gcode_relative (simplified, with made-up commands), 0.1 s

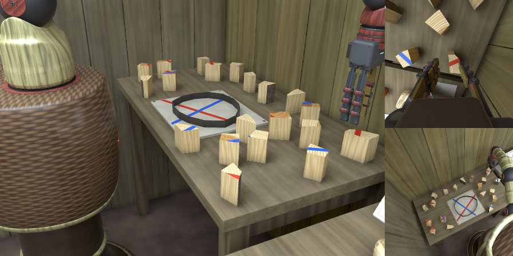R 793 -175 135, -1 0 -100, 87 49 -1, 49. Base. Camera 258 -904 497, 15 88 -44, 98 -17 -1

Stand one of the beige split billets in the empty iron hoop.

G91 G1 X4.2 Y-0.9 Z-6.9
